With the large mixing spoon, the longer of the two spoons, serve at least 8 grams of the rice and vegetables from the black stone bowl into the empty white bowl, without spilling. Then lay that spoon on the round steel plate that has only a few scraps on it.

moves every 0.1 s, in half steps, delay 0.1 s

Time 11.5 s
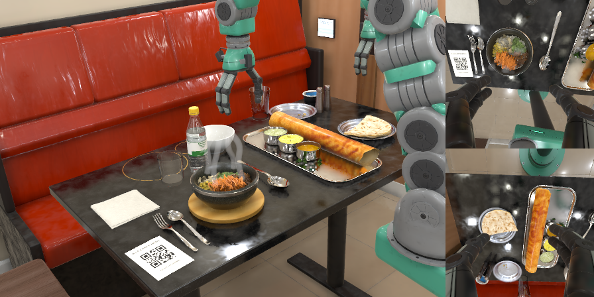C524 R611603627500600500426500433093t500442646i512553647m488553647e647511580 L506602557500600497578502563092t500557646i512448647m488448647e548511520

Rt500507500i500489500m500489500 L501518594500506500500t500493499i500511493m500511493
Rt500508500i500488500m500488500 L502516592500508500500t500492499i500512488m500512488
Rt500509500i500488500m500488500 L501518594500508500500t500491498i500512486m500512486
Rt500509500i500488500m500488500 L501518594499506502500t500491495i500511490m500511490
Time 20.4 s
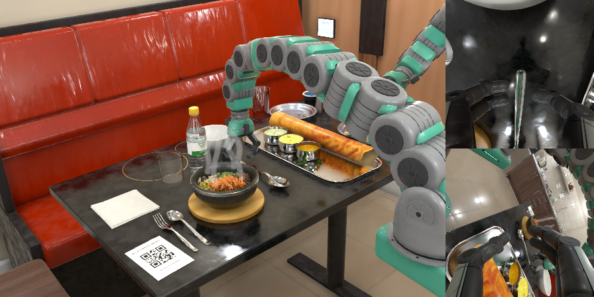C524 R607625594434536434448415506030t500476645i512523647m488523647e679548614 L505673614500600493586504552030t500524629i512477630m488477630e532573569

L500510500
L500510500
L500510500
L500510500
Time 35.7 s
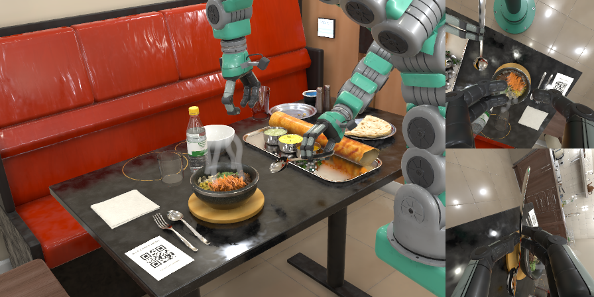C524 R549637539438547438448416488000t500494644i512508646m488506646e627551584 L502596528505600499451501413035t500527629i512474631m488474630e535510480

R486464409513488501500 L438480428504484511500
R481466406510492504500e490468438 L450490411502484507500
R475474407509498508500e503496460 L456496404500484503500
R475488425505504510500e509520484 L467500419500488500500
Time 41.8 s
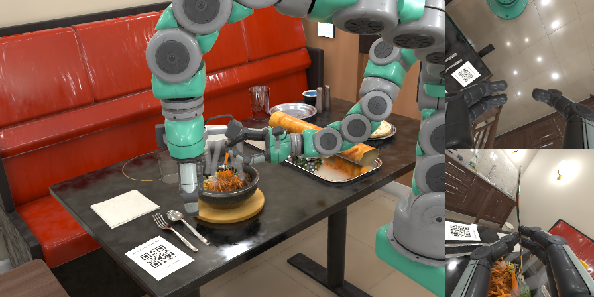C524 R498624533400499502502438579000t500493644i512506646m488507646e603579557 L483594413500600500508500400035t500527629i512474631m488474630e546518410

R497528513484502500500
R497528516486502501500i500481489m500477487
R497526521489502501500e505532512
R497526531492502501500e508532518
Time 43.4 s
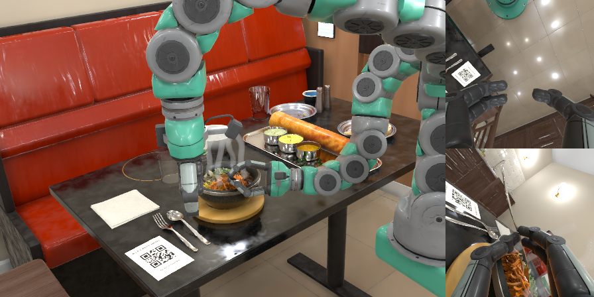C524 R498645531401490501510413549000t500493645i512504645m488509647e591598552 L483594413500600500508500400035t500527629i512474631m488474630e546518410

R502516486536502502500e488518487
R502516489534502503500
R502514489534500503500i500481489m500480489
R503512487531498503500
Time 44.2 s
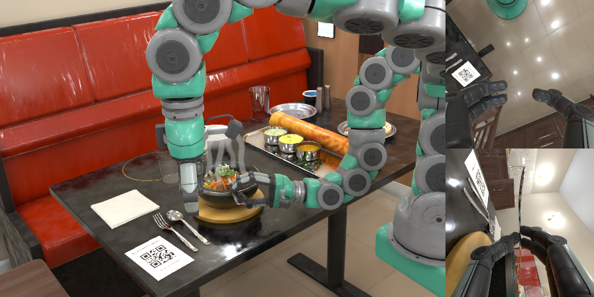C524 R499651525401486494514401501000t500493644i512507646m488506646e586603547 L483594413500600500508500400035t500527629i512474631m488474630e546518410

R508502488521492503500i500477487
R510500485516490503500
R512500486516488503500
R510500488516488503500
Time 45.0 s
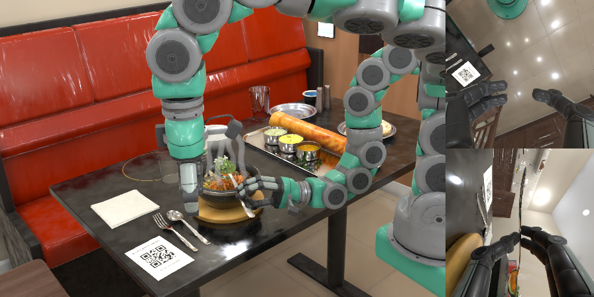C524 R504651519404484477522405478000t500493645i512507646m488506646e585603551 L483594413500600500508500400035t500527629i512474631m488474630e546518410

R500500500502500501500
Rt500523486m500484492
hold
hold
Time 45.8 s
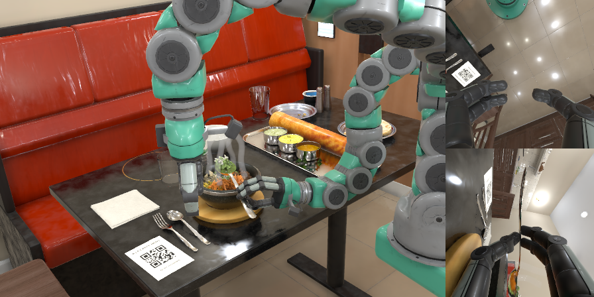C524 R504651519404483477522405477000t500493644i512507646m488506646e585603551 L483594413500600500508500400035t500527629i512474631m488474630e546518410

hold
hold
R498494499496500499500
R500488497490500496500
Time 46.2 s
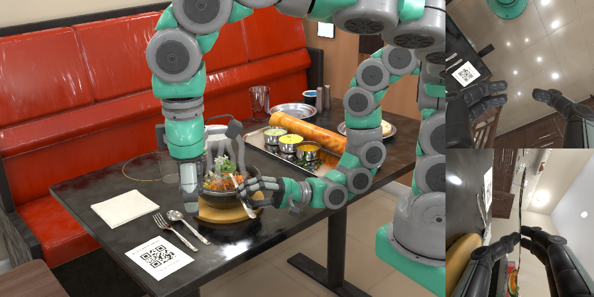C524 R504651519404483477522405478000t500493644i512507646m488506646e585603551 L483594413500600500508500400035t500527629i512474631m488474630e546518410

R500480497483500496500
R498472496477500493500
R498466496471502491500
R498462499468502491500i500475485m500485493e522468506
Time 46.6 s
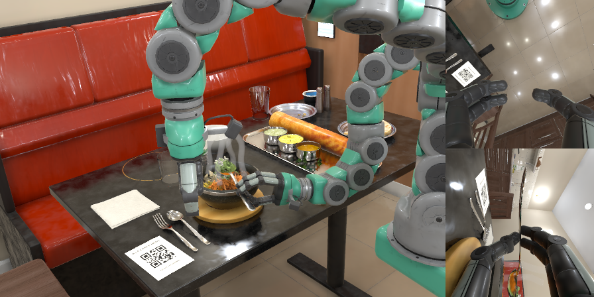C524 R503646519403485480517402492000t500493644i512507646m488506646e587597550 L483594413500600500508500400035t500527629i512474631m488474630e546518410

R497464500465500491500
R497462503465500491500
R496462507467500490500
R494464510467502490500
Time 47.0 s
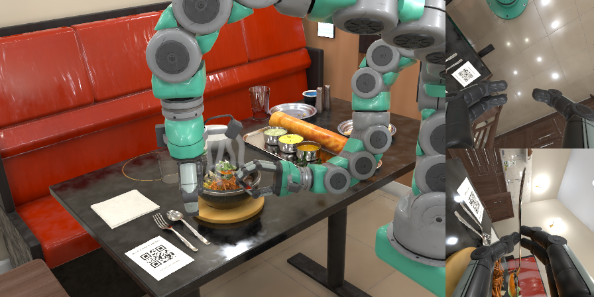C524 R503638519402487485510402518000t500493644i512507646m488506646e592590553 L483594413500600500508500400035t500527629i512474631m488474630e546518410

R494466513465502491500
R494464516465502491500
R493464518465502491500
R491470516467502492500
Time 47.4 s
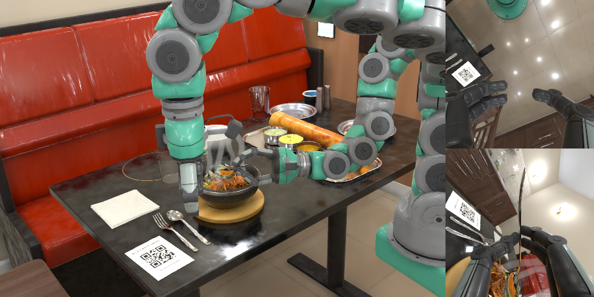C524 R501630522401491489503410543000t500493644i512507646m488507646e598584556 L483594413500600500508500400035t500527629i512474631m488474630e546518410

R490470521467506492500
R490470521467508492500
R491472519466510494500
R490480521468510494500
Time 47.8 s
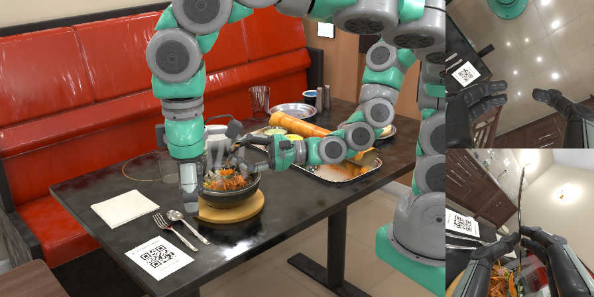C524 R499624527400495496501424565000t500493644i512507646m488507646e603581557 L483594413500600500508500400035t500527629i512474631m488474630e546518410

R493492520471508496500e502488494
R496504520473506498500t500522487i500475484e491488492
R494514519476506497500e488494492
R494516519477506499500e493506496
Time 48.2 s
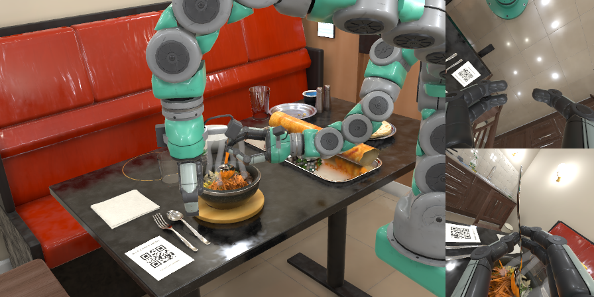C524 R498623532400498502503440580000t500493644i512506645m488507647e602579556 L483594413500600500508500400035t500527629i512474631m488474630e546518410

R497520516482506500500
R499524513484506500500
R499526513486504501500i500477486m500482491e506534508
R497528519487502499500e508536512
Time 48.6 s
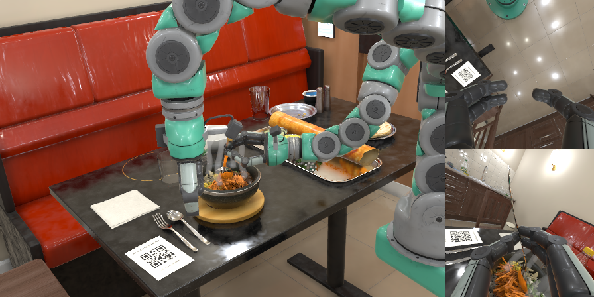C524 R497628535400499506506452587000t500493644i512505644m488509647e602584557 L483594413500600500508500400035t500527629i512474631m488474630e546518410

R496528526492502501500e504528514
R498526530495500503500m500479490
R499524523503500503500
R499526513511500502500
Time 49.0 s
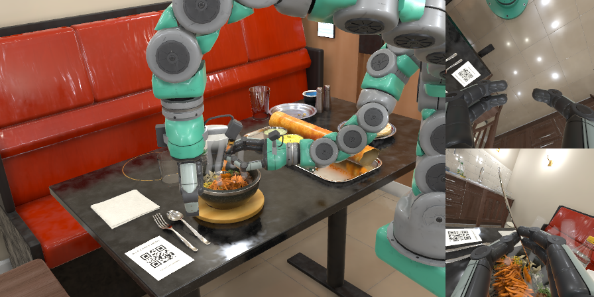C524 R496632539400498507507456590000t500493645i512504644m488510647e602588559 L483594413500600500508500400035t500527629i512474631m488474630e546518410

R500530494521500503500 L500500500
R500534482529500504500
R501534474533500502500
R501532477536500502500i500479487
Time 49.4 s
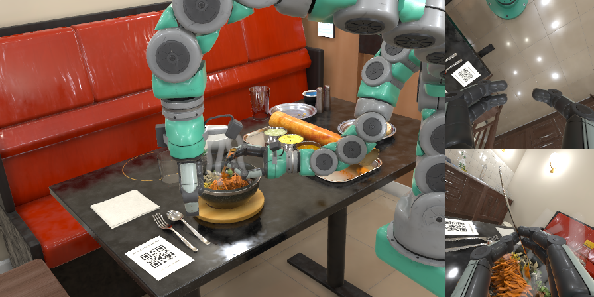C524 R497637538400495507508443582000t500493644i512504644m488509647e598592557 L483593413500600500508500400035t500527629i512474631m488474630e546518410

R501530480536500502500
R500528482536502502500
R500526482537502500500
R502520483537502500500
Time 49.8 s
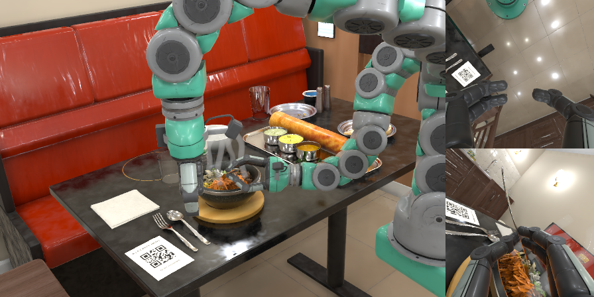C524 R497644532400491505510421561000t500493645i512504644m488509647e592597550 L483594413500600500508500400035t500527629i512474631m488474630e546518410

R502514483536500502500
R500514484536500502500
R501516487537502500500
R502516489536502502500e489516488
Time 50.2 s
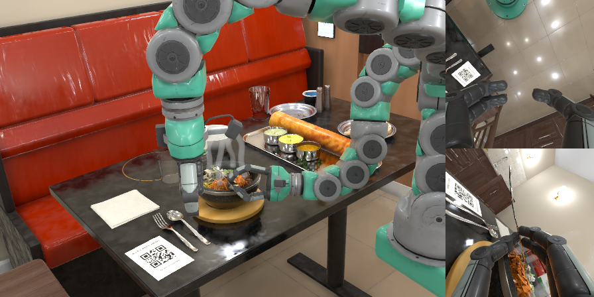C524 R497647528401489503511408537000t500493645i512505645m488508647e588599546 L483594413500600500508500400035t500527629i512474631m488474630e546518410

R503514487534498503500e491516495
R505512485533496502500
R505508488530496502500m500483491
R505506488530494502500
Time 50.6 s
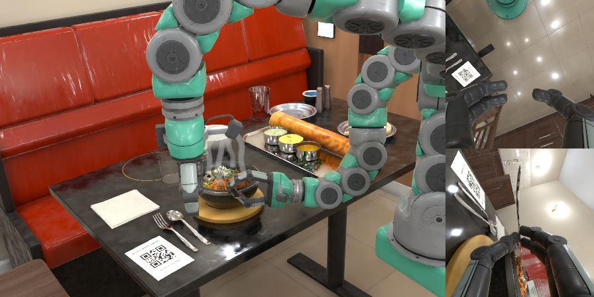C524 R498650526401488500512402516000t500493645i512506645m488507647e586602545 L483594413500600500508500400035t500527629i512474631m488474630e546518410

R506504490529492504500
R508502488523490504500
R510500488519488503500i500475485
R513498488517488502500
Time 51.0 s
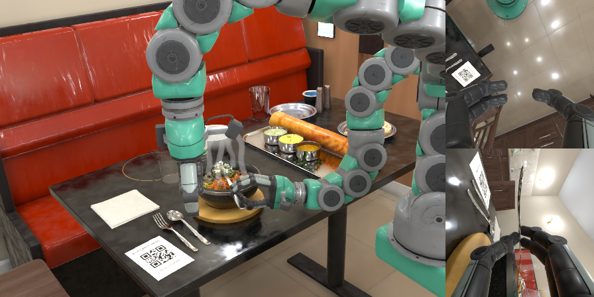C524 R500651523401486490515401495000t500493645i512506645m488506646e585602547 L483594413500600500508500400035t500527629i512474631m488474630e546518410

R513498488516486503500
R512498489515486505500
R511500491513488503500
R509500492510490504500
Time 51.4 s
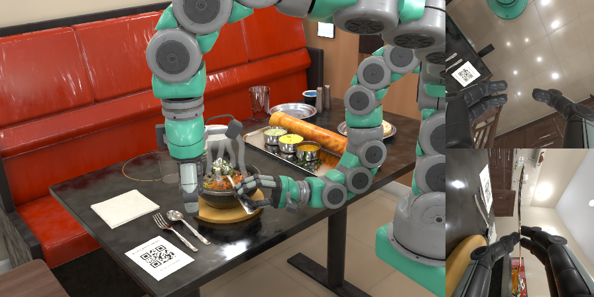C524 R503651521403485481517402487000t500493645i512506645m488506646e585602549 L483594413500600500508500400035t500527629i512474631m488474630e546518410

R505498497506494502500
Rm500485492
hold
hold
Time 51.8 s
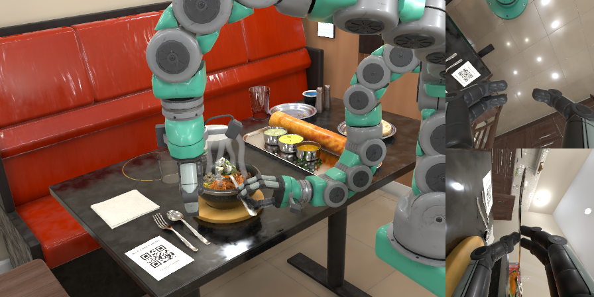C524 R504651519404485476519403483000t500493644i512507645m488506646e585602551 L483594413500600500508500400035t500527629i512474631m488474630e546518410

hold
hold
hold
hold
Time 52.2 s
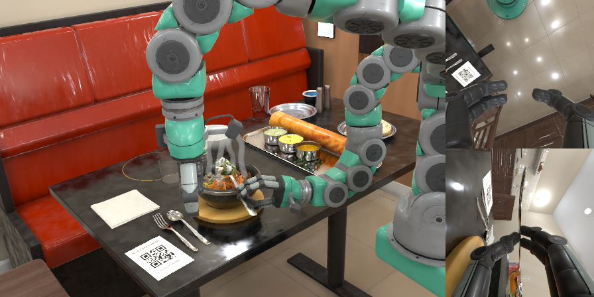C524 R504651519404485476519403483000t500493644i512507645m488506646e585602551 L483594413500600500508500400035t500527629i512474631m488474630e546518410

hold
Rt500522488i500474484m500485493
hold
hold
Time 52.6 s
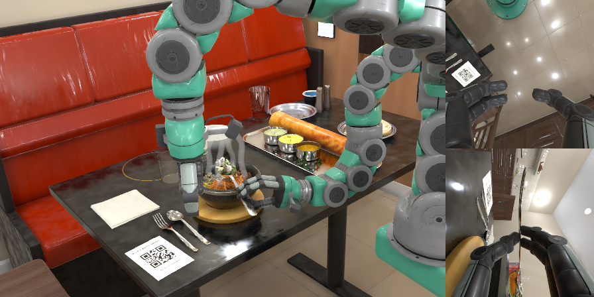C524 R504651519404485476519403483000t500493645i512507645m488506646e585602551 L483594413500600500508500400035t500527629i512474631m488474630e546518410

hold
hold
hold
hold
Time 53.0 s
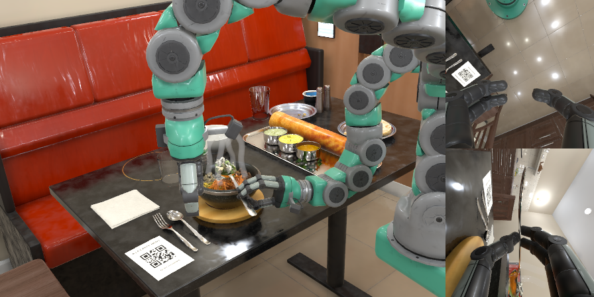C524 R504651519404485476519403483000t500493645i512507645m488506646e585602551 L483594413500600500508500400035t500527629i512474631m488474630e546518410

hold
hold
hold
Ri500473483m500486493
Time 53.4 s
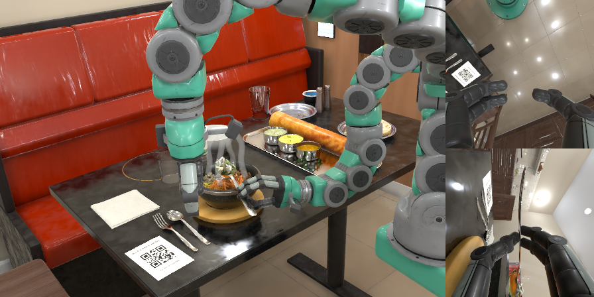C524 R504651519404485476519403483000t500493645i512507645m488506646e585602551 L483594413500600500508500400035t500527629i512474631m488474630e546518410

hold
hold
hold
hold
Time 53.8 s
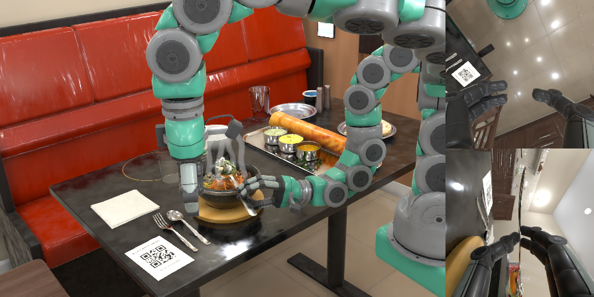C524 R504651519404485476519403483000t500493645i512506645m488506646e585602551 L483594413500600500508500400035t500527629i512474631m488474630e546518410

hold
hold
hold
hold
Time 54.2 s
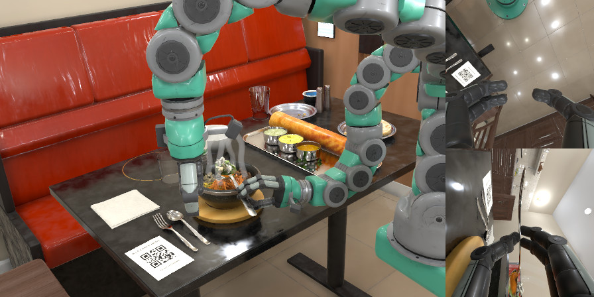C524 R504651519404485476519403483000t500493645i512506645m488506646e585602551 L483594413500600500508500400035t500527629i512474631m488474630e546518410

hold
hold
hold
hold
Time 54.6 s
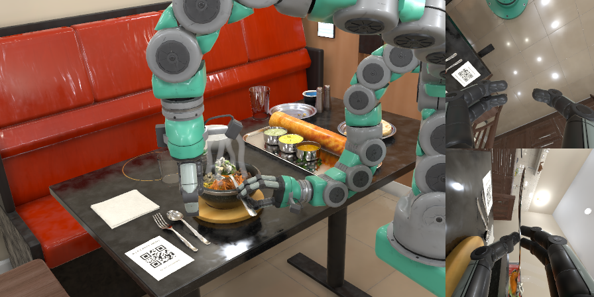C524 R504651519404485476519403483000t500493645i512506645m488506646e585602551 L483594413500600500508500400035t500527629i512474631m488474630e546518410

hold
hold
Ri500473482m500487494
hold
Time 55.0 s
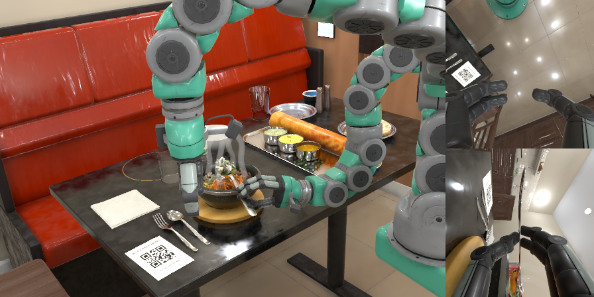C524 R504651519404485476519403483000t500493645i512506645m488506646e585602551 L483594413500600500508500400035t500527629i512474631m488474630e546518410

hold
hold
hold
hold
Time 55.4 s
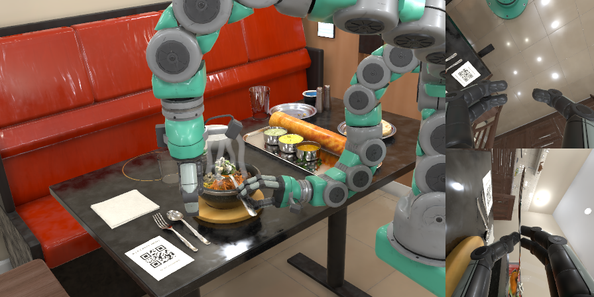C524 R504651519404485476519403483000t500493645i512506645m488506646e585602551 L483594413500600500508500400035t500527629i512474631m488474630e546518410

hold
hold
hold
hold
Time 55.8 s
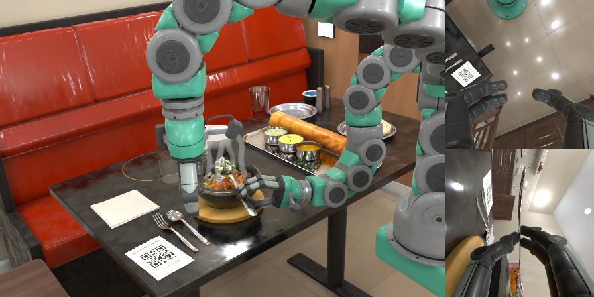C524 R504651519404485476519403483000t500493645i512506645m488506646e585602551 L483594413500600500508500400035t500527629i512474631m488474630e546518410

hold
Ri500472481
hold
hold
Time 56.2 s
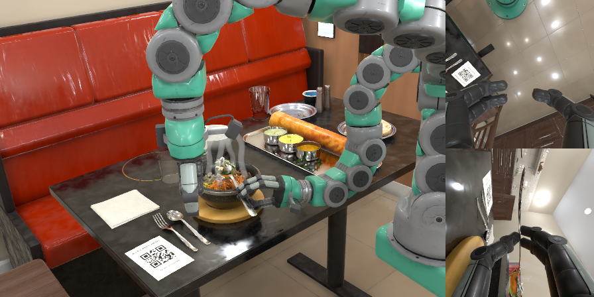C524 R504651519404485476519403483000t500493645i512506645m488506646e585602551 L483594413500600500508500400035t500527629i512474631m488474630e546518410

hold
hold
hold
hold
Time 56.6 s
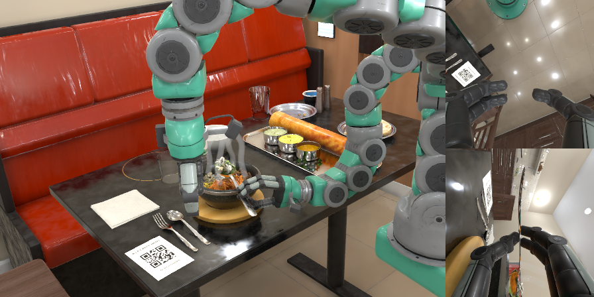C524 R504651519404485476519403483000t500493645i512506645m488506646e585602551 L483594413500600500508500400035t500527629i512474631m488474630e546518410

hold
hold
hold
hold
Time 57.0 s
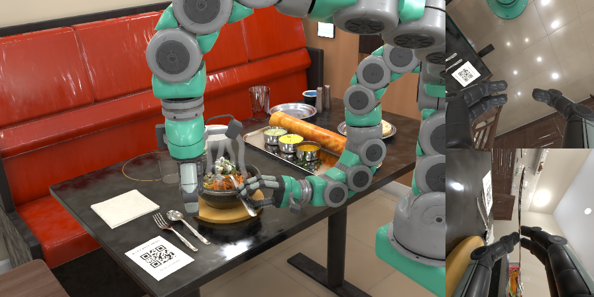C524 R504651519404485476519403483000t500493645i512506645m488506646e585602551 L483594413500600500508500400035t500527629i512474631m488474630e546518410

hold
hold
hold
hold
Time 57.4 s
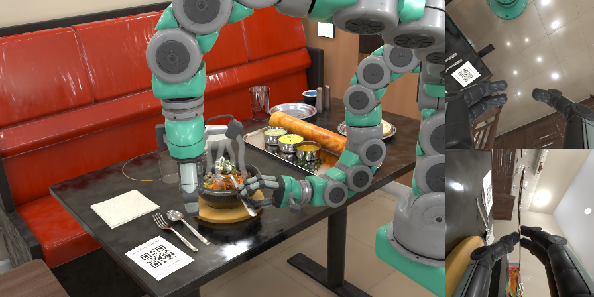C524 R504651519404485476519403483000t500493645i512506645m488506646e585602551 L483594413500600500508500400035t500527629i512474631m488474630e546518410

hold
hold
hold
Ri500471480m500488495
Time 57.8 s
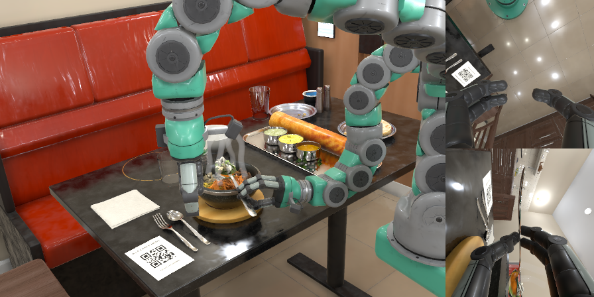C524 R504651519404485476519403483000t500493645i512506645m488506646e585602551 L483594413500600500508500400035t500527629i512474631m488474630e546518410

hold
hold
hold
hold
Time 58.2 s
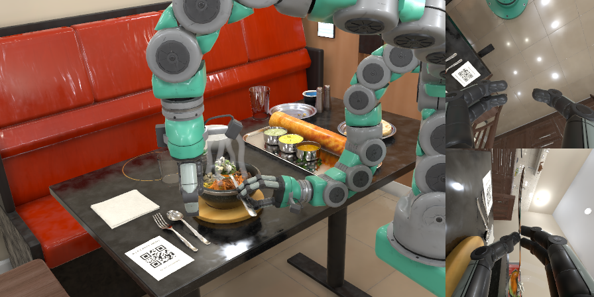C524 R504651519404485476519403483000t500493645i512506645m488506646e585602551 L483594413500600500508500400035t500527629i512474631m488474630e546518410

hold
hold
hold
hold
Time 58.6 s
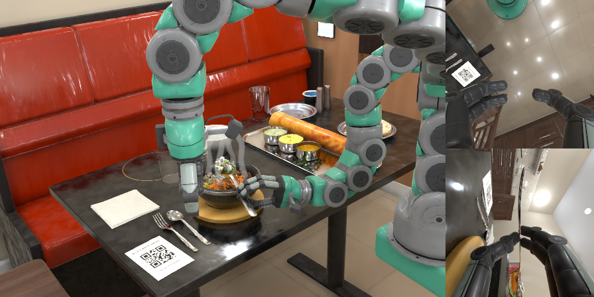C524 R504651519404485476519403483000t500493645i512506645m488506646e585602551 L483594413500600500508500400035t500527629i512474631m488474630e546518410

hold
hold
hold
hold
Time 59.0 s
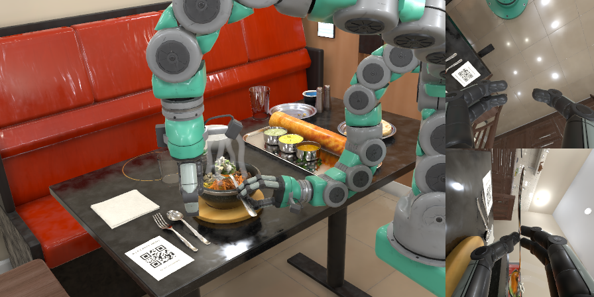C524 R504651519404485476519403483000t500493645i512506645m488506646e585602551 L483594413500600500508500400035t500527629i512474631m488474630e546518410

hold
hold
hold
hold
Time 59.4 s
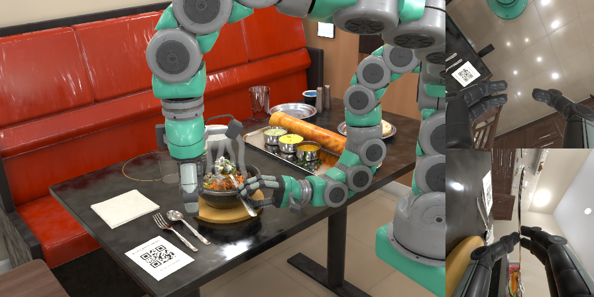C524 R504651519404485476519403483000t500493645i512506645m488506646e585602551 L483594413500600500508500400035t500527629i512474631m488474630e546518410

hold
hold
hold
hold
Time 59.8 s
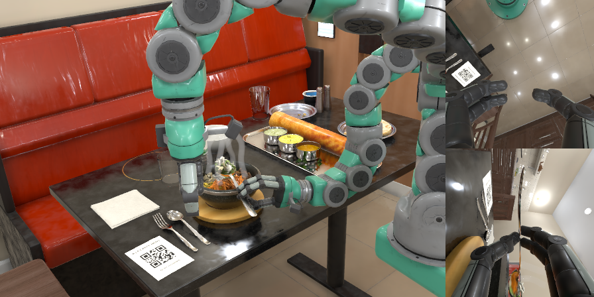C524 R504651519404485476519403483000t500493645i512506645m488506646e585602551 L483594413500600500508500400035t500527629i512474631m488474630e546518410

hold
hold
hold
hold
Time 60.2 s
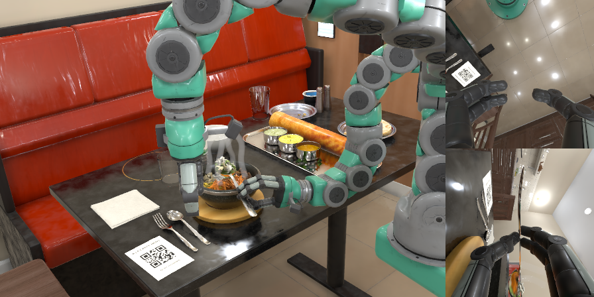C524 R504651519404485476519403483000t500493645i512506645m488506646e585602551 L483594413500600500508500400035t500527629i512474631m488474630e546518410

hold
hold
Rt500521489
hold
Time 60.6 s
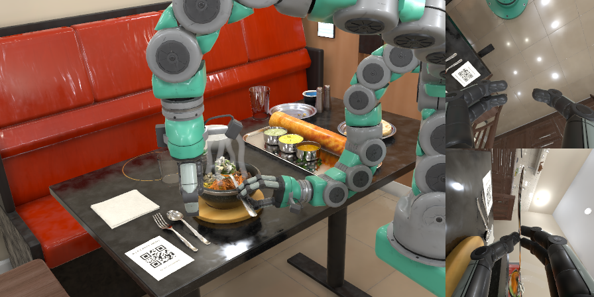C524 R504651519404485476519403483000t500493645i512506645m488506646e585602551 L483594413500600500508500400035t500527629i512474631m488474630e546518410

hold
hold
hold
hold
